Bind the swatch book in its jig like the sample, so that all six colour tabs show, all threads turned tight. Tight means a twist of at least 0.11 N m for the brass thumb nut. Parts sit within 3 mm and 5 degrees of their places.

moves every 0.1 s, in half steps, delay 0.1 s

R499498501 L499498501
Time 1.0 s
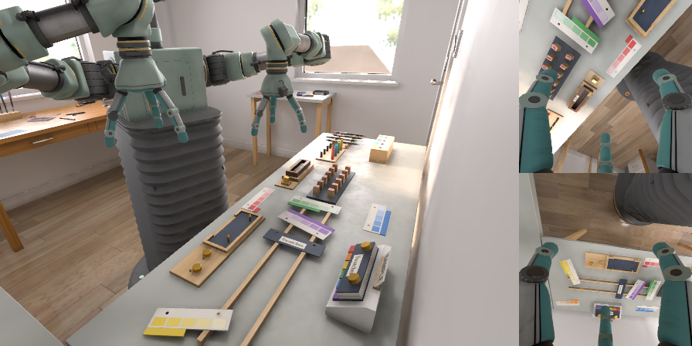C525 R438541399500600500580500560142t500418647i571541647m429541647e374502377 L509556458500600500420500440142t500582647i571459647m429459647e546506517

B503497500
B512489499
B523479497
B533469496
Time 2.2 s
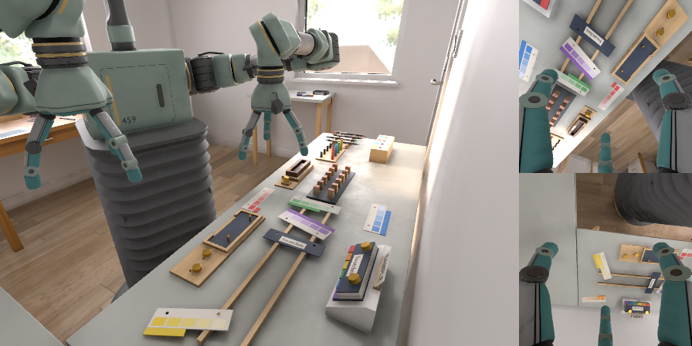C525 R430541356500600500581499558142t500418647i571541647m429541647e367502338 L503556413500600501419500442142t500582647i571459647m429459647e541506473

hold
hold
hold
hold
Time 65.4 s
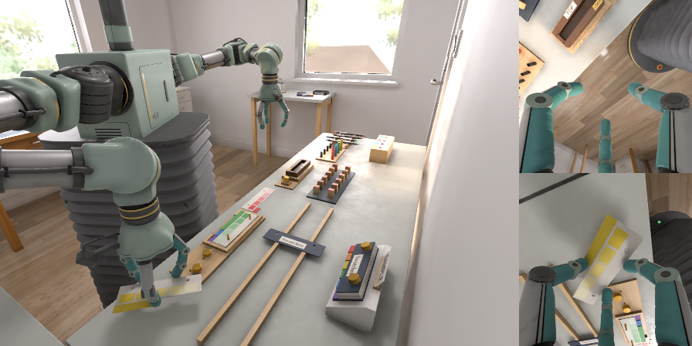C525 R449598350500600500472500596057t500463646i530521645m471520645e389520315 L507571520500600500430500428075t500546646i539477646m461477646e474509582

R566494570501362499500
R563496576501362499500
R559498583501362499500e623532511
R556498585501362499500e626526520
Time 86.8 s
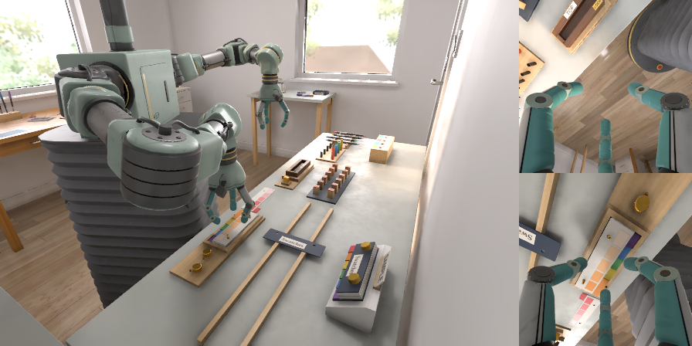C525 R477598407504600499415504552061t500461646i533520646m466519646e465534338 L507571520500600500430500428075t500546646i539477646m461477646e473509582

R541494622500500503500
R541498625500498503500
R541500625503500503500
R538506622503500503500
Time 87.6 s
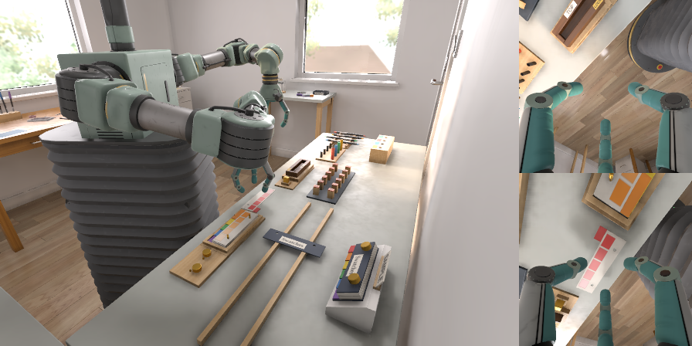C525 R491599447500600500415500552061t500461646i533520646m466519646e489538377 L507571521500600500430500428075t500546646i539477646m461477646e473509582

hold
hold
hold
hold
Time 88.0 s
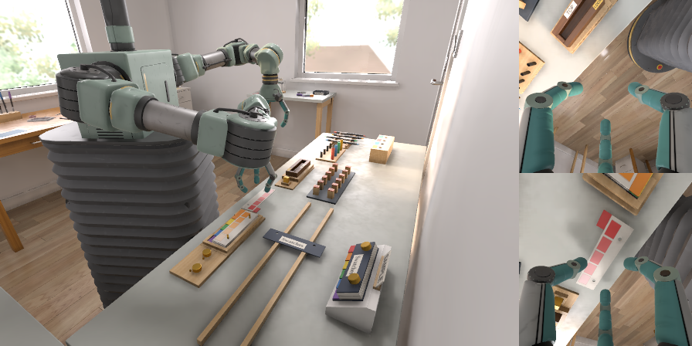C525 R492602450500600500415500552061t500461646i533520646m466519646e490540380 L507571521500600500430500428075t500546646i539477646m461477646e474509582

hold
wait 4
R499498496
hold
hold
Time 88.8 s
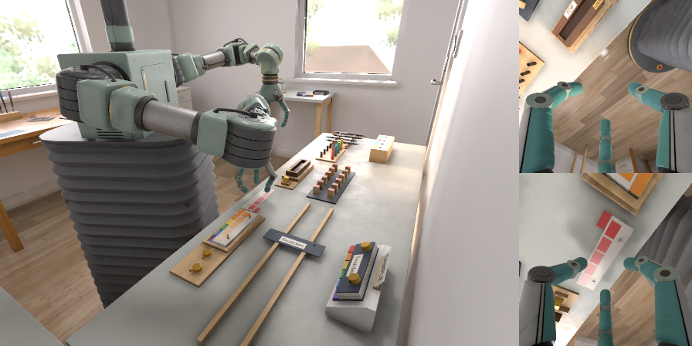C525 R492602450500600500415500552061t500461646i533520646m466519646e490540380 L507571521500600500430500428075t500546646i539477646m461477646e473509582

hold
R497508497500498500500
R497518497
R497528497
R497532497
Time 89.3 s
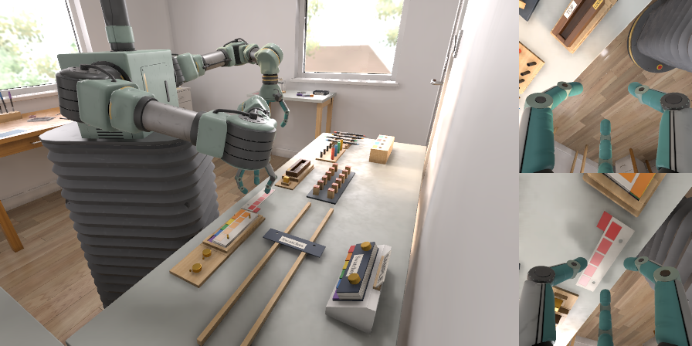C525 R492603450500600500414500552061t500461646i533520646m466519646e489541380 L507571521500600500430500428075t500546646i539477646m461477646e473509582

R497530497
R497526497
R499518499
R499512499
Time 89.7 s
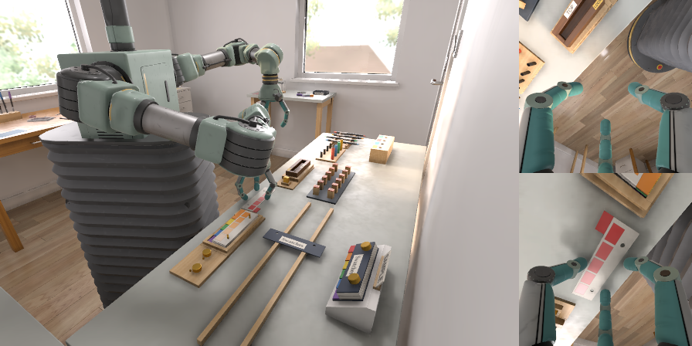C525 R492608450500600500414500551061t500461646i533520646m466519646e488545380 L507571521500600500430500428075t500546646i539477646m461477646e473509582

hold
Rm500500501
Ri500500501
Rt500500501
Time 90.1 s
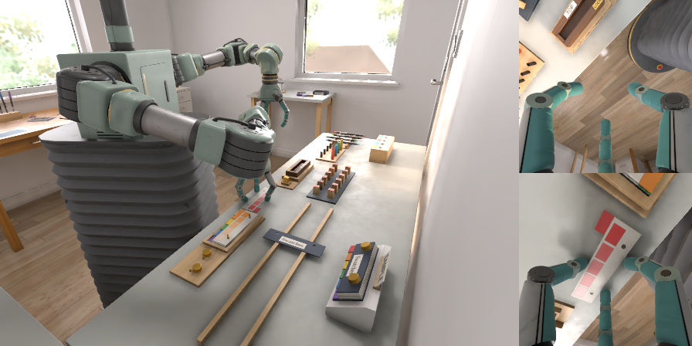C525 R492609450500600500414500551061t500461646i534520646m467519646e488545380 L507571521500600500430500428075t500546646i539477646m461477646e473509582

hold
Rt500503501i497498501m503498501
Rt500505500i496497500m504498500
Rt500506500m504497500
Rt500506500i495497500m505497500
Rt500506500i495497500
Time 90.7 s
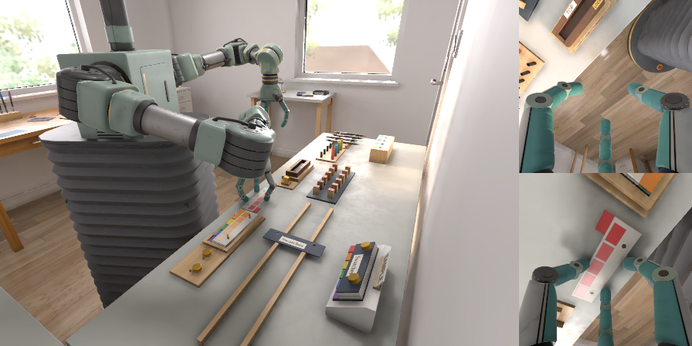C525 R492609450500600500414500551056t500465647i532518647m469518647e488545380 L507571521500600500430500428075t500546646i539477646m461477646e474509582

Rt500506500i495497500m504497500
Rt500507499i495497500m504497500
Rt500507499i495497500m505497500
Rt500507500i499500500
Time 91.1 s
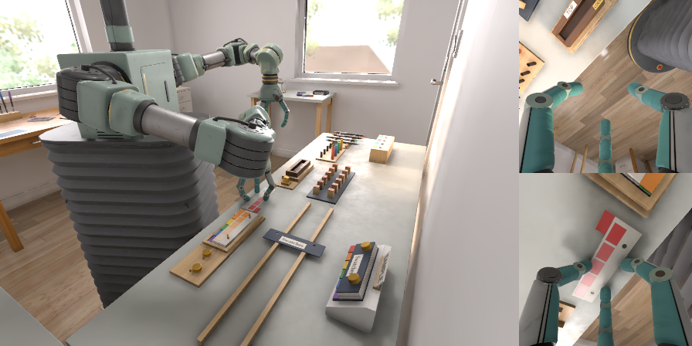C525 R493609450500600500414500551048t500470647i529516647m471516647e488545380 L507571521500600500430500428075t500546646i539477646m461477646e474509582

Rt500505500m501500500
Rt500503498i495497498m505497498
Rt500506498i491494497m509494497
Rt500509496i487491495m513492495
Rt500509497
Ri491492496
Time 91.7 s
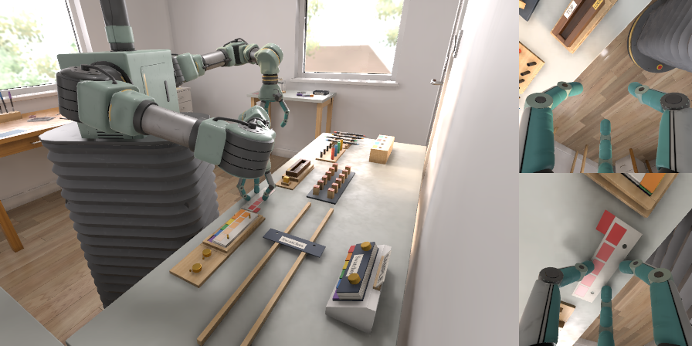C525 R493609450500600500414500551042t500472646i524517646m476517646e488545380 L507571521500600500430500428075t500546646i539477646m461477646e474509582

hold
hold
R496498499
R496490499
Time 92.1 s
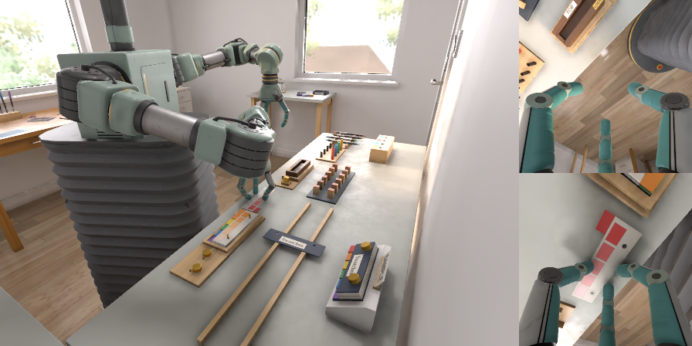C525 R493609450501600500414501551036t500472646i519516645m481517645e488545380 L507571521500600500430500428075t500546646i539477646m461477646e473509582

R496476499
R497462497501498501500
R497448494501488501500
R494442489500470500500
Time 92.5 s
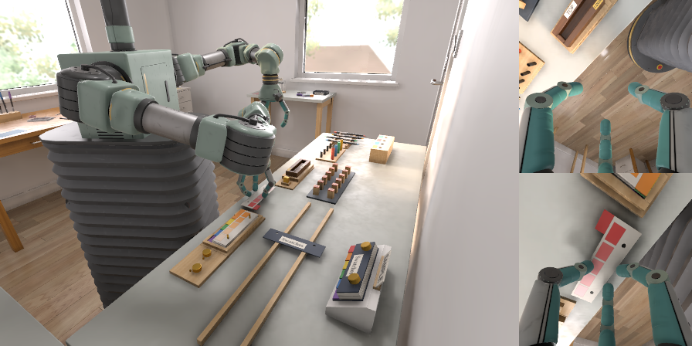C525 R492607450500600500414500551036t500471647i519516644m481516644e489543380 L507571521500600500430500428075t500546646i539477646m461477646e473509582

R492446477500434500500
R488458467500400500500
R485476456501374501500
R482488453501364501500
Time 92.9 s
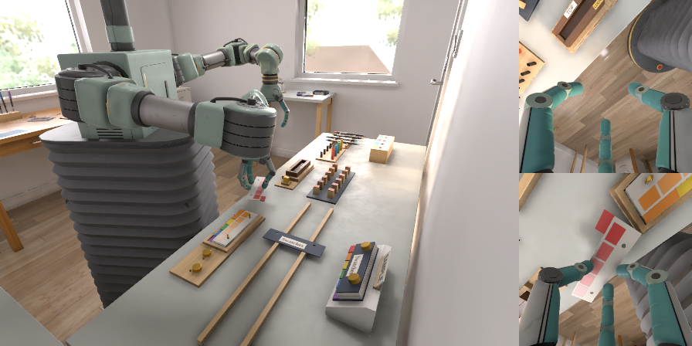C525 R491598446500600500401500512036t500471647i519516644m481516644e490534377 L507571521500600500430500428075t500546646i539477646m461477646e473509582

R482494450501360501500
R483496452500358500500
R483498452500358500500
R482498453501356499500
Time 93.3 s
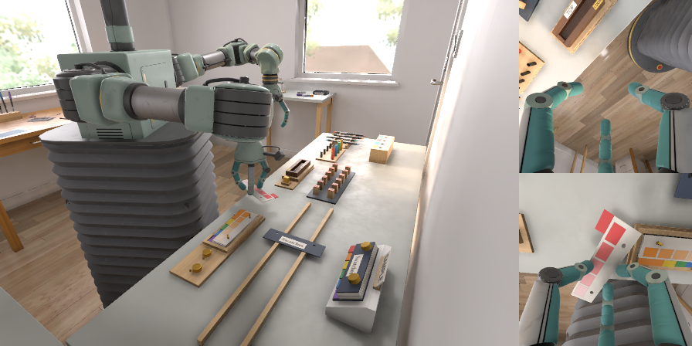C525 R488597438500600500424500435036t500471647i519516644m481516644e488524370 L507571521500600500430500428075t500546646i539477646m461477646e473509582

R483498452503356500500
R483498452501356501500
R483500452500358500500
R483500455500358500500
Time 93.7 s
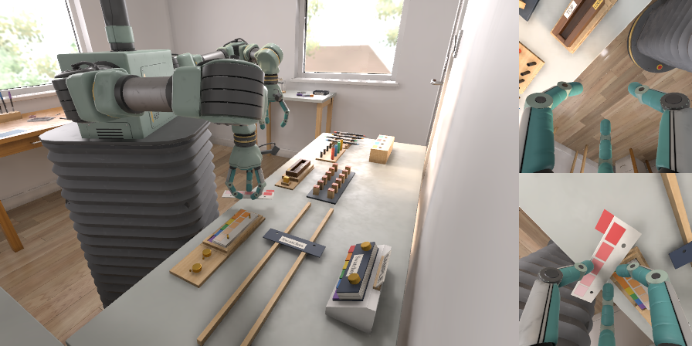C525 R486597430500600500499500400036t500471647i519516644m481516644e485516364 L507571521500600500430500428075t500546646i539477646m461477646e473509582

R483502455500360500500
R485502456500368500500e482454479
R488504465500396500500
R490504476500430500500
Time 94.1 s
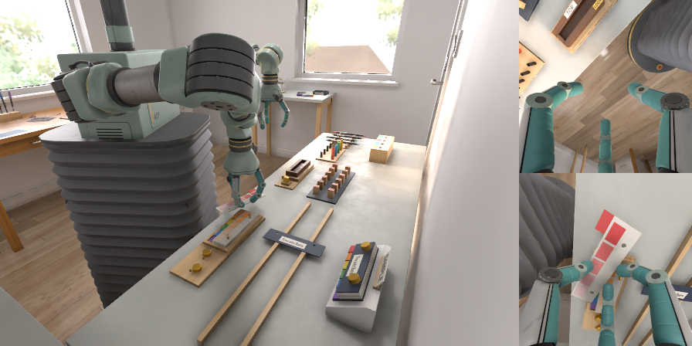C525 R483598422500600500571500430036t500471647i519516644m481516644e482508360 L507571521500600500430500428075t500546646i539477646m461477646e473509582

R493502487500464500500
hold
R499498499500496500500
hold
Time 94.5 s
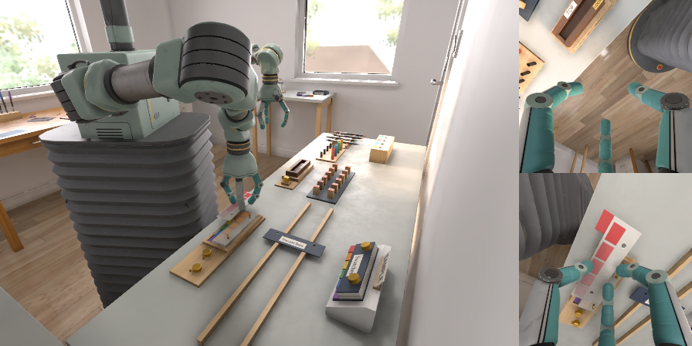C525 R483598420500600500586500448036t500471647i519516644m481516644e481505359 L507571521500600500430500428075t500546646i539477646m461477646e473509582

hold
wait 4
R497500486
R495500469
R492504435
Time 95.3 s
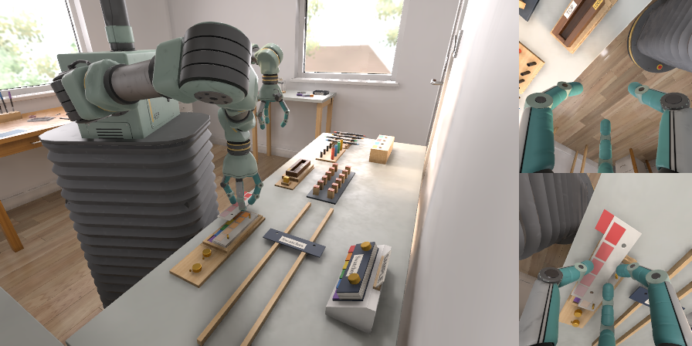C525 R483598419500600500586500448036t500471647i519516644m481516644e480505359 L507571521500600500430500428075t500546646i539477646m461477646e473509582

R491506411
R491506414e440510419
R492504435e452518440
R495504466e473520464
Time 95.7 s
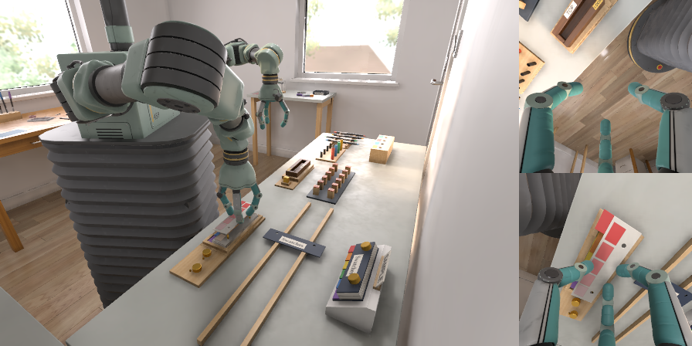C525 R482599406500600500586500448036t500471647i519516644m481516644e472506347 L507571520500600500430500428075t500546646i539477646m461477646e473509582

R497508486
R499510499
R499512501
R499512501
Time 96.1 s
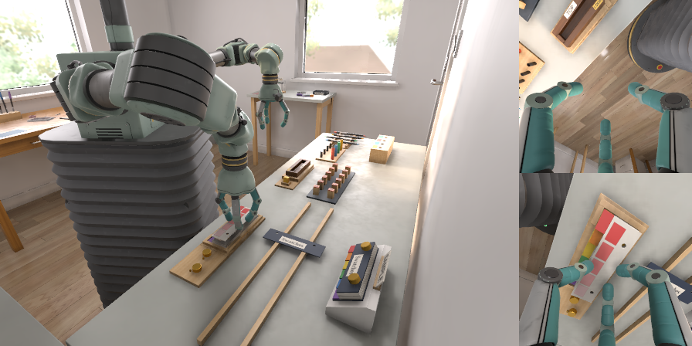C525 R481601403500600500586500448036t500471647i519516644m481516644e469509343 L507571521500600500430500428075t500546646i539477646m461477646e473509582

R499514499
R497510500
R497506500
hold
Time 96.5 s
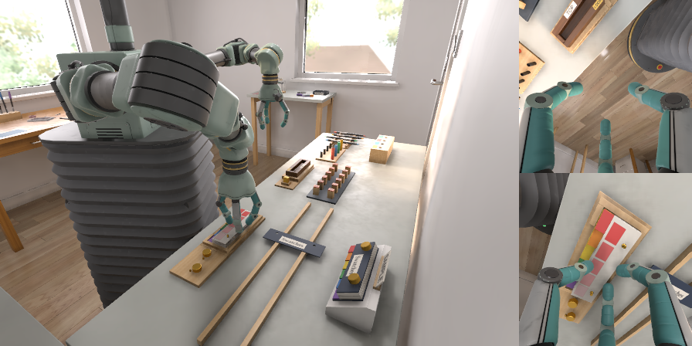C525 R481604403500600500586500448036t500471647i519516644m482516644e470510343 L507571520500600500430500428075t500546646i539477646m461477646e473509582

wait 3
Ri497494498m503495498
Rt500505498i501497500m499497500
Rt500497499i508501501m491501501
Rt500491500i514504502m486504502
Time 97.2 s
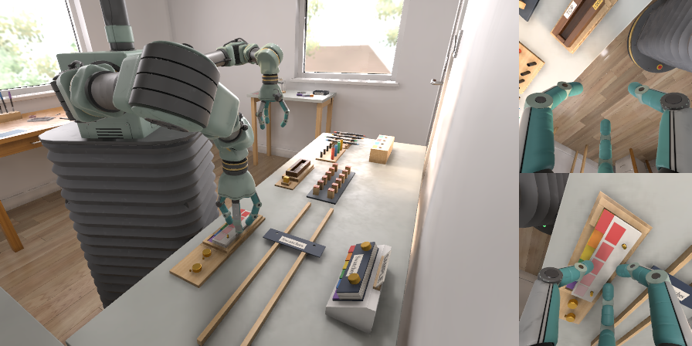C525 R481604403500600500586500448036t500471647i519516644m482516644e470511343 L507571520500600500430500428075t500546646i539477646m461477646e473509582

Rt500489500i514504502m486505502
hold
Rt500497500
Ri501500500
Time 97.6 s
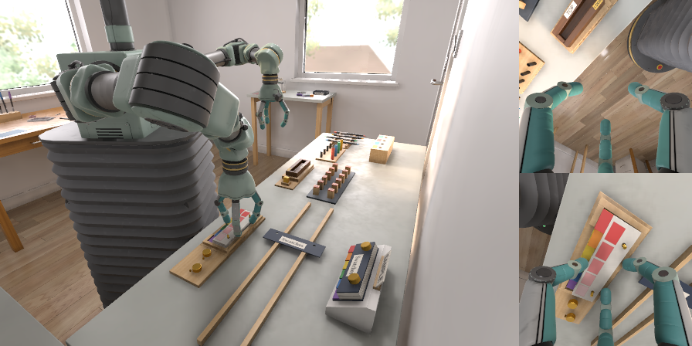C525 R481604403500600500586500448059t500462646i532519647m468519646e470511343 L507571520500600500430500428075t500546646i539477646m461477646e473509582

hold
R499496499
hold
R499492499
R497490500
R497484500
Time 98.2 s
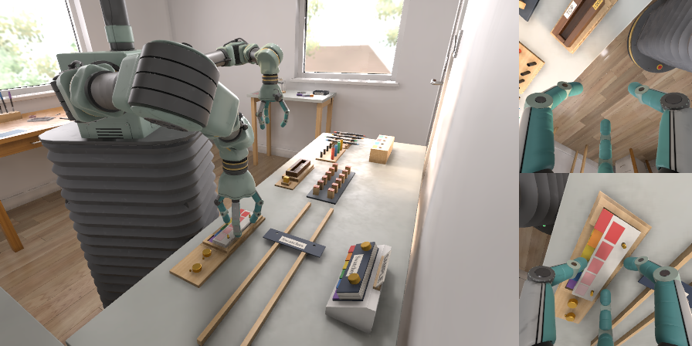C525 R481603403500600500586500448061t500461646i533519647m467519646e470510343 L507571520500600500430500428075t500546646i539477646m461477646e473509582

R499480499
R504472496500510500500
R516468493500524500500
R538472482500556500500
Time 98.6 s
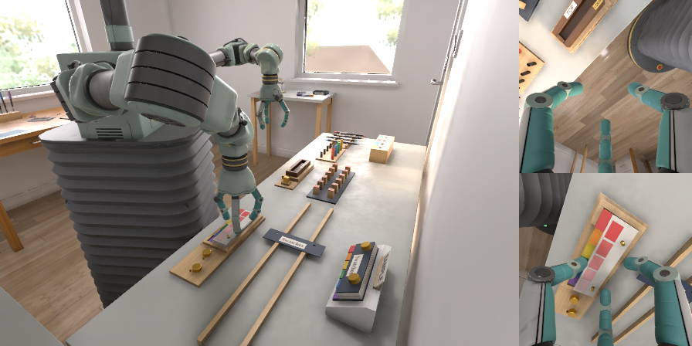C525 R482600403500600500585500447061t500461646i533519647m467519646e469508343 L507571520500600500430500428075t500546646i539477646m461477646e473509582

R557482472500584500500
R574490464499606501500
R580496461497614500500
R582498461497618500500
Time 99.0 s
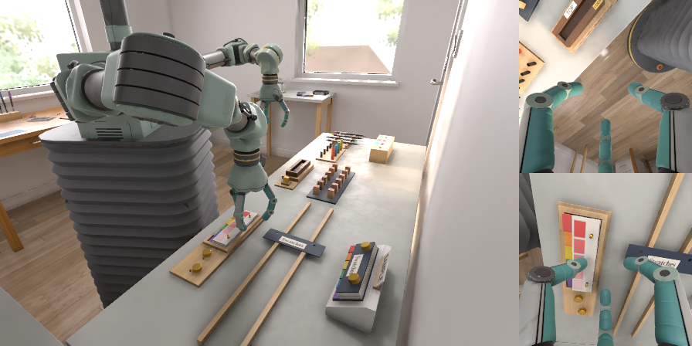C525 R488597400500600500563500422061t500461646i533519647m467519646e466509340 L507571521500600500430500428075t500546646i539477646m461477646e473509582

R582500461497618497500
R581500463497618497500e513518510
R575502465497610497500
R558506474499586499500
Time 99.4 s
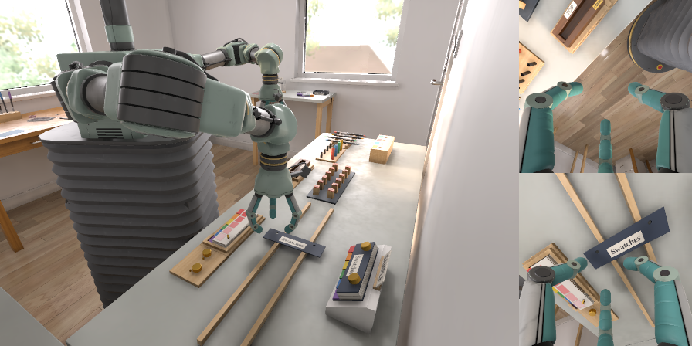C525 R505597392499600499489499401061t500461646i533519647m467519646e467512340 L507571520500600500430500428075t500546646i539477646m461477646e473509582

R538508482499558499500
R518506490499530499500
hold
hold
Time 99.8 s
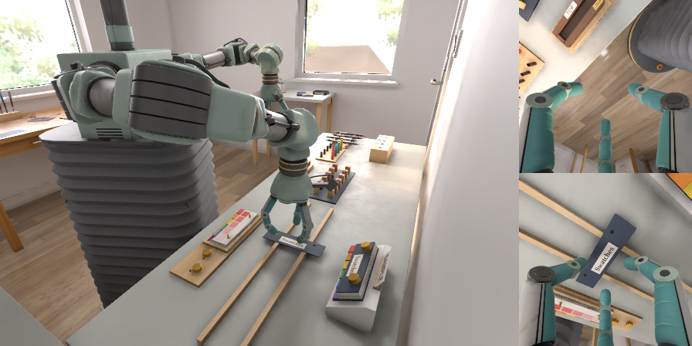C525 R513599389499600499450498414061t500461646i533519647m467519646e468515341 L507571520500600500430500428075t500546646i539477646m461477646e473509582

hold
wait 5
R499498501
hold
hold
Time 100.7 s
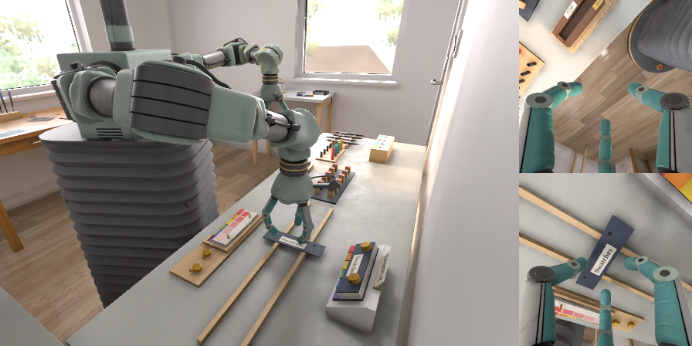C525 R513599388499600498449498414061t500461646i533519647m467519646e469515341 L507571520500600500430500428075t500546646i539477646m461477646e473509582

hold
R497508500
R497518500
R497528500
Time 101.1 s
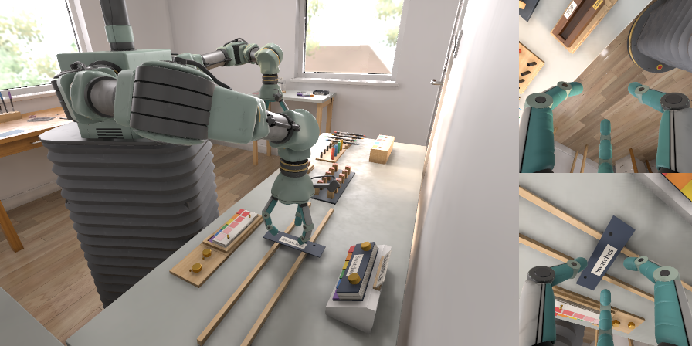C525 R513599389499600498449498414061t500461646i533519647m467519646e469515342 L507571520500600500430500428075t500546646i539477646m461477646e473509582

R497532500
R497530500
R497526500
R497518500
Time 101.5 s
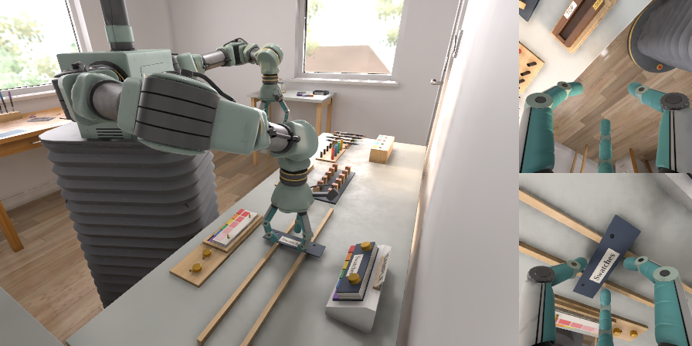C525 R513605389499600498449498414061t500461646i533519647m467519646e469518342 L507571520500600500430500428075t500546646i539477646m461477646e473509582

R497510500
hold
R497504500501500501500
hold
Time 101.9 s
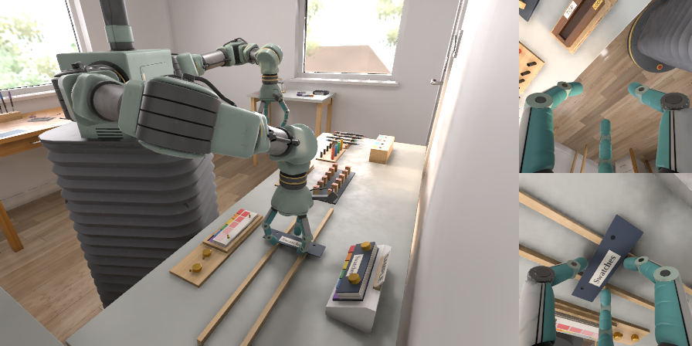C525 R513606389499600498449498414061t500461646i533520646m467520646e470520342 L507571521500600500430500428075t500546646i539477646m461477646e473509582

hold
hold
Rt500504500i497497500m504498500
hold
Rt500504500
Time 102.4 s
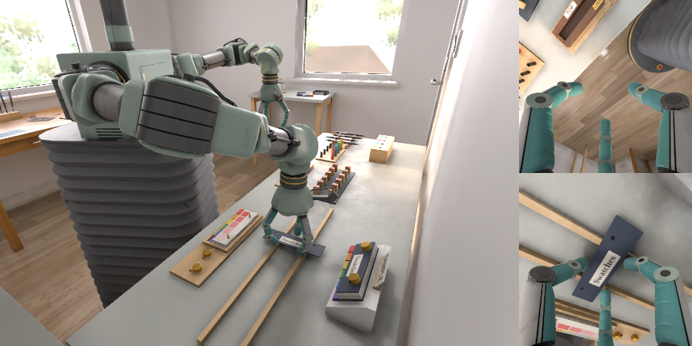C525 R514606389499600498449498414060t500463646i533520646m467519646e470520342 L507571520500600500430500428075t500546646i539477646m461477646e473509582

Rt500504500i496498500m504498500
Rt500504500m504498500
Rt500504500i501500500
Rt500499500m503497500
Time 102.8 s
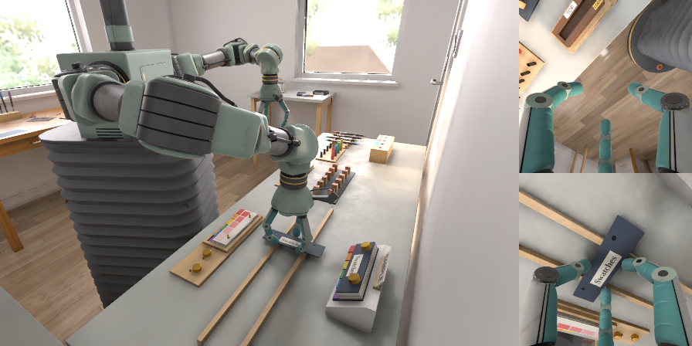C525 R513607389499600498449498414053t500467646i530518646m469519646e470520343 L507571521500600500430500428075t500546646i539477646m461477646e473509582

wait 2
Rm499499500
Rt500504499i496498499m503497499
Rt500507499i493496499m506495499
hold
Rt500505499
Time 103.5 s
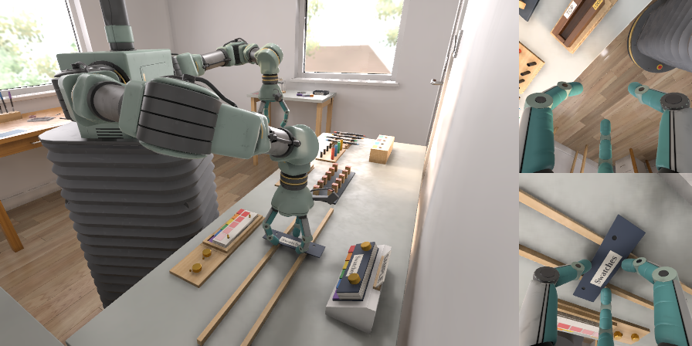C525 R513607389498600499449498414052t500468646i529518646m470518646e470520343 L507571521500600500430500428075t500546646i539477646m461477646e473509582

Rt500505499i495496499m507495499
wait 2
R499496499
R499488499
R499476499
